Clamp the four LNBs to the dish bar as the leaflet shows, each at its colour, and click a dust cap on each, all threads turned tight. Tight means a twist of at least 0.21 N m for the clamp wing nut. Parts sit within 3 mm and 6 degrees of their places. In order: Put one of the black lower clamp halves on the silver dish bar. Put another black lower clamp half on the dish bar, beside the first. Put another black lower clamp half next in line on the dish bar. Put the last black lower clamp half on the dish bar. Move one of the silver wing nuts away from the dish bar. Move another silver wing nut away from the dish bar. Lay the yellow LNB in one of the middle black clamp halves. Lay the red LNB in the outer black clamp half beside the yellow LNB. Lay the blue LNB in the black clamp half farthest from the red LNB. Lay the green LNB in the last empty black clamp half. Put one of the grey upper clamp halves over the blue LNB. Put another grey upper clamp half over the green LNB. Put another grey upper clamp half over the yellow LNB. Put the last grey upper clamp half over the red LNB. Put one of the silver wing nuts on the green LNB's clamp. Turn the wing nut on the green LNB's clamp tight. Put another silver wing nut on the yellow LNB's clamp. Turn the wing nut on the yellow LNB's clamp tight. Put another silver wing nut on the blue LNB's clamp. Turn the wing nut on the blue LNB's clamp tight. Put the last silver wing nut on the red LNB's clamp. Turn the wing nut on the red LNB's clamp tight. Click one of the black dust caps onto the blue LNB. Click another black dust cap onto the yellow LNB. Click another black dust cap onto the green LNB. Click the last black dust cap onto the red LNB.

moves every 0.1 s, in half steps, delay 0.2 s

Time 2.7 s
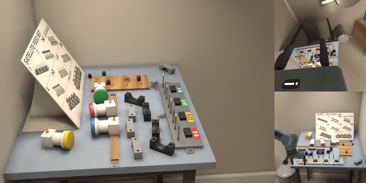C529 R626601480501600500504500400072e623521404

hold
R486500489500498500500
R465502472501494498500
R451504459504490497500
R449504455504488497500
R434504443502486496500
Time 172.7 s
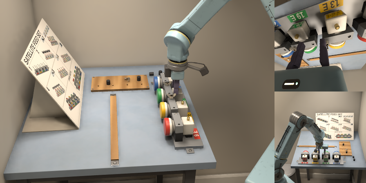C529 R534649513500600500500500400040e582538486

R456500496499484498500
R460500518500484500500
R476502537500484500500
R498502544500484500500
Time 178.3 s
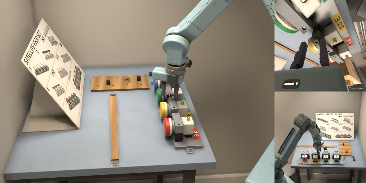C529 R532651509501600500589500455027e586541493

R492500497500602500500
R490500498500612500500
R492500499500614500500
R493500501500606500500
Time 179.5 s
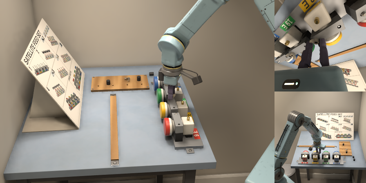C529 R529651508500600500466501406019e576539481

R497500503500552500500
R498500501500532500500
hold
hold
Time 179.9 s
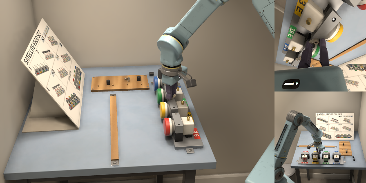C529 R528651509500600501434501425019e574539478

R498500501500522500500
R497500503500546500500
R498500504499556498500
R498500504499552498500
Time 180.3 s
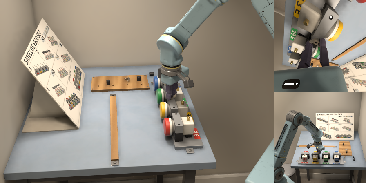C529 R528651509500600501426501433019e573540477

R500500503500532500500
R500500500500512500497
hold
hold
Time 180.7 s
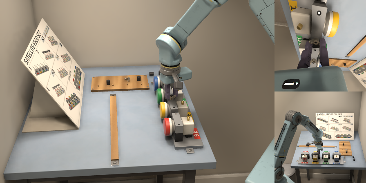C529 R527651510501600500408501461020e571540475

hold
hold
R501500502500522500500
R500500503500540500500
R500500503500530500500
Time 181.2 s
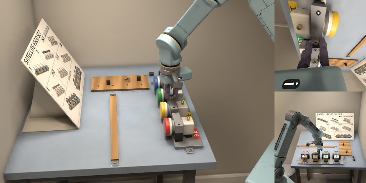C529 R527651510501600500408501462020e571540475

hold
hold
R502498499500494500510
R502498499500486500508
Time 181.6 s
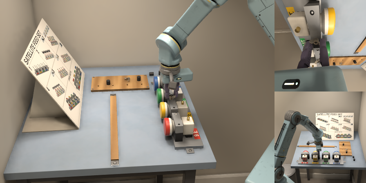C529 R527651510501600500402501479020e570540474

hold
R500498500500498500500
hold
R500500500
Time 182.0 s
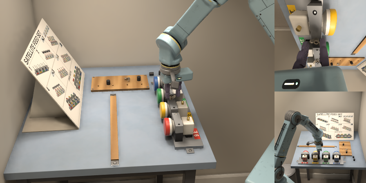C529 R527651510500600500404501472028e570540474

hold
hold
R500482500
R498462507500496500500
R495444536500476500500
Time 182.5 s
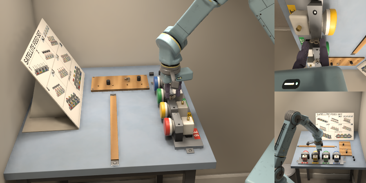C529 R527651510500600500404501472028e570540474

R491444569497454500500
R490462599496436501500
R488486614496424501500
R486498618496420501500
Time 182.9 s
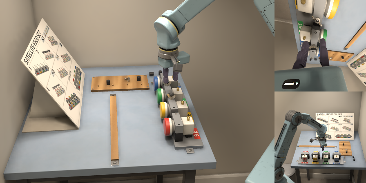C529 R526639521501600499414500450028e575538477

R486502618497418503500
R486504615497420503500
R487508610495426504500e505574588
R489532600497434505500e503584585
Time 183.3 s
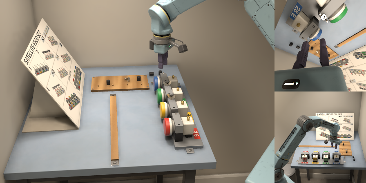C529 R523638546502600496458497409028e575549496

R491564587498442504500
R490590559500458503500
R495604531500478503500
R499586511500490503500
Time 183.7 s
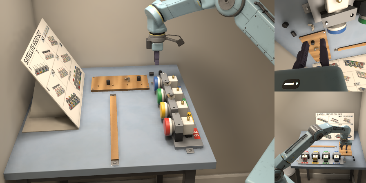C529 R521648567502600494505494400028e575567514

R497560503
R497530497
hold
R499500498
